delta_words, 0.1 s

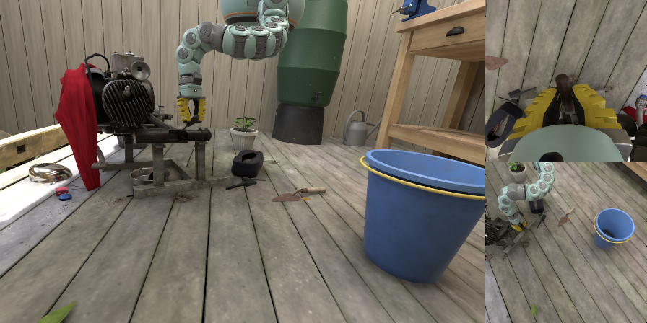R -146 114 790, 13 97 -18, -83 1 -55, 13. Camera 403, 3 29 96, 100 -9 0

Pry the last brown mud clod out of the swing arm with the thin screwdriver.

R right 1 down 3 near 2 tipaway 0 close 6
